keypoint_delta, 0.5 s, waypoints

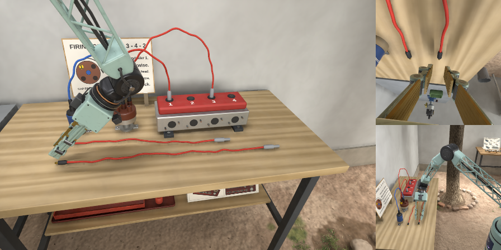R -400 493 548, -70 71 -10, 14 0 -99, 33. Base. Camera 569, 2 58 82, 100 -3 0

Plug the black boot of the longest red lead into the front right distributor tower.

R500545501499499498500500498
